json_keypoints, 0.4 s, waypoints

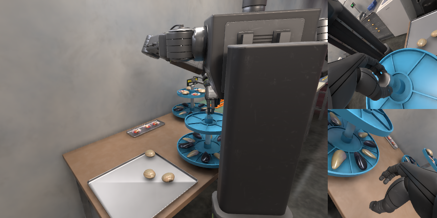R 352 -119 132, 0 0 -100, 43 90 0, 49, tips 13 9 104, 20 70 105, 5 70 105, -8 34 55, -18 33 50. L 246 79 245, -1 -3 -100, 100 3 -1, 26, tips 13 -20 104, 20 -59 105, 5 -58 104, -8 -34 48, -18 -34 43. Base. Camera -565 217 566, 93 9 -35, 8 -100 -5
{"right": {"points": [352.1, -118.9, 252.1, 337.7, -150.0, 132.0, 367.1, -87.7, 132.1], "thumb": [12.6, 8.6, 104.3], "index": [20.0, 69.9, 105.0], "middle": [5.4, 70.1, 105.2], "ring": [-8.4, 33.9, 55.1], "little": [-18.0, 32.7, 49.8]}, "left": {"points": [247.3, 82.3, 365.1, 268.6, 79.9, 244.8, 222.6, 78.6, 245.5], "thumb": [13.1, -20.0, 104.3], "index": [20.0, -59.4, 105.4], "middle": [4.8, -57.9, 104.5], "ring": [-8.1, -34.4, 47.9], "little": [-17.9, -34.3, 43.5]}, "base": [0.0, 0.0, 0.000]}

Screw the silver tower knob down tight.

{"right": {"points": [351.8, -119.2, 252.4, 337.4, -150.3, 132.3, 366.9, -87.8, 132.5], "thumb": [12.8, 8.7, 104.2], "index": [20.0, 70.1, 105.0], "middle": [5.4, 70.3, 105.2], "ring": [-8.4, 33.8, 55.2], "little": [-17.8, 32.7, 49.9]}, "left": {"points": [247.8, 81.1, 364.8, 254.4, 66.5, 244.8, 236.0, 91.5, 244.8], "thumb": [14.3, -39.1, 98.3], "index": [18.9, -47.4, 102.1], "middle": [4.7, -50.9, 102.5], "ring": [-8.9, -35.0, 47.1], "little": [-17.9, -35.3, 42.5]}, "base": [0.1, 0.0, 0.000]}
